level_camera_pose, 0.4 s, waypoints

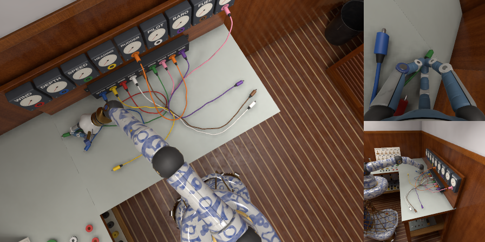R -450 1145 160, -78 58 -25, -54 -42 73, 0, tips 0 -6 148, 4 4 147, -7 5 149. Base. Camera 2018, 0 98 18, 100 0 0
R387786290422558475446458573000t500500500i500500500m500500500 B500500500

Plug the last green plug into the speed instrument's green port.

R387782290422558474445458572000t500511494i490492493m513491492
